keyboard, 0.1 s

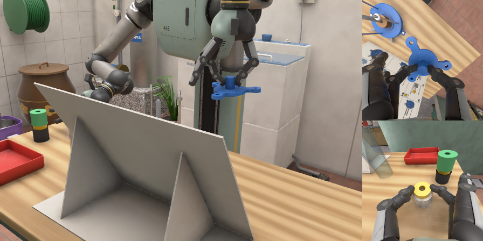R -324 385 1005, -45 34 -82, -88 0 48, 30, tips 0 -25 144, 23 84 143, 0 22 146, -23 84 143. L 112 180 742, 1 100 1, 99 -1 -11, 15, tips 0 18 144, 23 -77 145, 0 -15 146, -23 -81 144. Camera 438, 1 35 94, 100 -2 0

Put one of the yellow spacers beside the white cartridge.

R> x14 thumb 0 -7 1 index 0 -1 1 middle 0 9 3 ring 0 -2 2 L> x15
